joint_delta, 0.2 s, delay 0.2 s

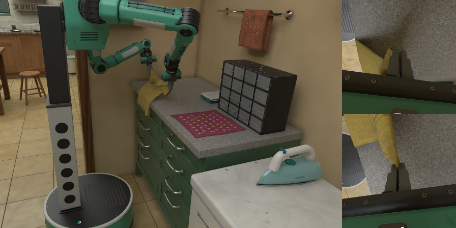R joints 86 30 -125 105 -113 36 -2, 523 -72 1020, 13 33 -93, 99 -5 12, 2. L joints 10 14 6 104 30 -107 91, 529 319 1023, 13 -26 -96, 99 -1 14, 3. Torso joints 904. Base. Camera -110 -1506 1485, 38 84 -38, 92 -39 5

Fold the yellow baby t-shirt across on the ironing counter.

R486462501392689506315498 L556499471397481498498502 B500500500
